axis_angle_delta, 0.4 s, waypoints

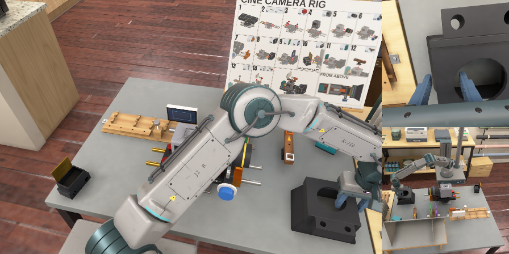R 368 -524 82, 0 0 -100, 2 100 0, 46. Base. Camera -112 -196 795, 68 18 -71, 23 -97 -2

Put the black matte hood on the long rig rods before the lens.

position: 0.0 0.0 0.0; gripper: 0.0
base: 0.0 0.0 0.0
